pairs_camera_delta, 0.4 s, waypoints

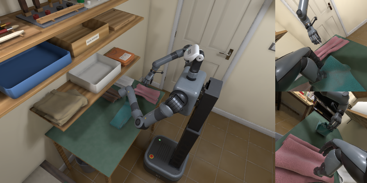R 118 -77 1866, -10 72 68, -69 44 -57, 50, tips 17 13 124, 27 80 125, 6 80 125, -16 80 121. L -56 59 1690, 1 61 79, -50 69 -53, 4, tips 17 -26 123, 23 -46 123, 6 -47 125, -13 -47 121. Base. Camera 1365, 7 -70 -71

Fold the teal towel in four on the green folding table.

R: position x=-1 y=+1 z=-2 grip=+1 thumb thumb_x=+0 thumb_y=+0 thumb_z=+0 index index_x=+0 index_y=+0 index_z=+0 middle middle_x=+0 middle_y=+0 middle_z=+0 ring ring_x=+0 ring_y=+0 ring_z=+0 | L: position x=-1 y=+0 z=-7 rotation rx=+0.7 ry=+0.4 rz=+0.0 grip=-4 thumb thumb_x=+4 thumb_y=-35 thumb_z=-13 index index_x=-1 index_y=+17 index_z=-8 middle middle_x=+0 middle_y=+9 middle_z=-5 ring ring_x=-1 ring_y=-1 ring_z=+0
